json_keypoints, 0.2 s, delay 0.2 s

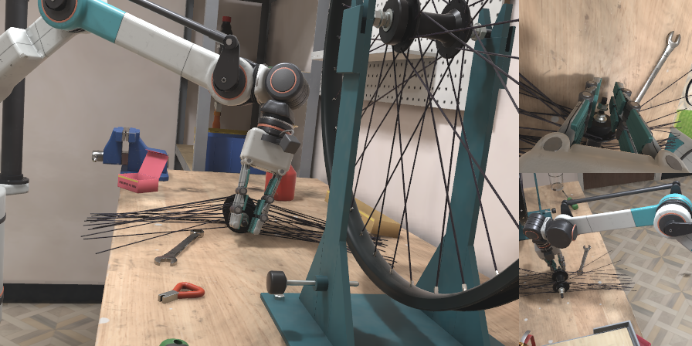R 787 129 42, -4 -31 -95, -75 -62 23, 23. Camera 1303 -673 275, -52 84 -15, 84 54 10
{"arm": {"points": [791.8, 166.5, 156.4, 803.0, 143.0, 37.3, 770.8, 116.0, 47.4]}}

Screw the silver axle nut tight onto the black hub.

{"arm": {"points": [728.5, 112.0, 147.8, 797.4, 137.8, 50.6, 767.3, 112.7, 32.3]}}
